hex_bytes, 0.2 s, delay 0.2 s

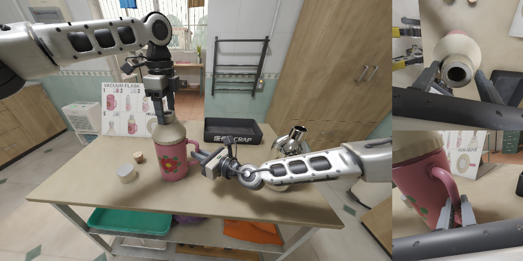R 0 339 364, -71 20 67, 69 0 73, 13. L -92 182 370, 0 100 0, 21 0 98, 68. Base. Head 6 33. Camera 443, 0 55 84, 100 0 0

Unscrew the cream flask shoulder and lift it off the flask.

800800800800800800FFF8008008008007FDD46617800800800800800
